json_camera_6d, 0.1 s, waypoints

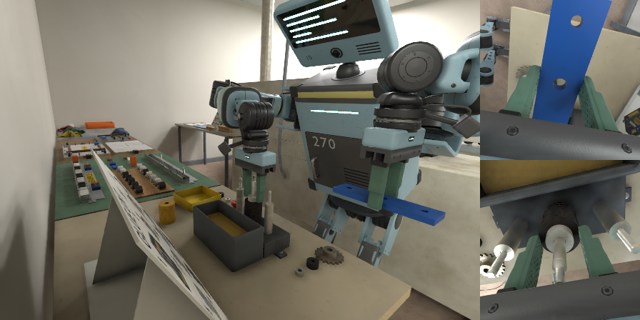R 37 93 661, -1 97 24, -60 -20 77, 42. L 247 66 424, -3 97 24, -82 11 -57, 44. Base. Camera 369, 2 -97 -24
{"right": {"position": [0.037, 0.093, 0.661], "rotation": [-0.800, 0.134, -0.584, -0.599, -0.200, 0.775], "gripper": 0.042}, "left": {"position": [0.247, 0.066, 0.424], "rotation": [0.578, 0.215, -0.787, -0.816, 0.114, -0.567], "gripper": 0.044}, "base": [0.000, 0.000, 0.000]}

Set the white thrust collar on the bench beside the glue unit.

{"right": {"position": [0.036, 0.092, 0.660], "rotation": [-0.799, 0.136, -0.586, -0.601, -0.198, 0.774], "gripper": 0.022}, "left": {"position": [0.246, 0.064, 0.424], "rotation": [0.579, 0.221, -0.785, -0.815, 0.118, -0.567], "gripper": 0.033}, "base": [0.000, 0.000, 0.000]}
